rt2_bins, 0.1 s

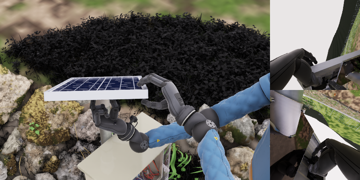R 668 -196 1581, 6 -18 98, 99 10 -4, 16, tips 17 24 123, 25 68 125, 6 44 75, -13 40 67. L 531 -157 1634, 86 -43 -29, 2 58 -82, 43, tips 17 -17 124, 26 -78 125, 6 -75 125, -15 -75 121. Camera 603 684 2398, -3 -74 -67, -100 6 -1

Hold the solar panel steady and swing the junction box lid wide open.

0 128 130 131 128 128 128 212 128 128 128 128 128 128 128 128 128 128 128 128 129 127 128 128 128 128 193 128 126 128 128 132 128 128 131 128 128 131 128
